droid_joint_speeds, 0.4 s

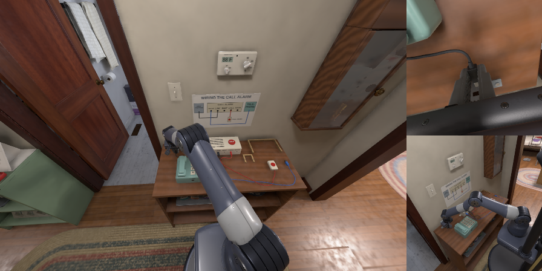R joints -30 72 46 -8 51 34, 643 309 44, 21 0 -98, 0 100 0, 14. Torso joints 534. Base. Head -3 44. Camera 24 151 787, 72 -4 -69, -5 -100 0

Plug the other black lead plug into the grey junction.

[0.00, 0.00, 0.00, 0.00, 0.00, -0.01, 1.00, 0.000, 0.000, 0.000, 0.000, 0.00, 0.00]
